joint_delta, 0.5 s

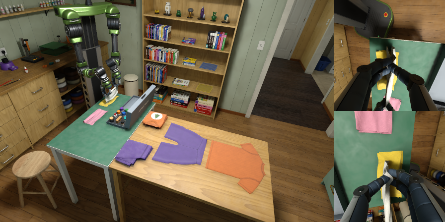R joints 6 0 115 14 -89 155, 470 -242 903, -17 -6 -98, -90 -39 18, 0, tips 0 -6 146, 12 6 147, -12 4 147. L joints -46 12 104 -27 -100 -125, 420 -85 924, -16 -6 -99, 94 31 -17, 0, tips 0 5 146, 12 -4 147, -12 -4 147. Torso joints 658. Base. Camera 1856 -1167 1895, -48 66 -58, 78 62 6

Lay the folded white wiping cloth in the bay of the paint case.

R484530439494534507501t500528483i500479489m500478488 L535512455512544486500t500472483i500521488m500523487 B500500500
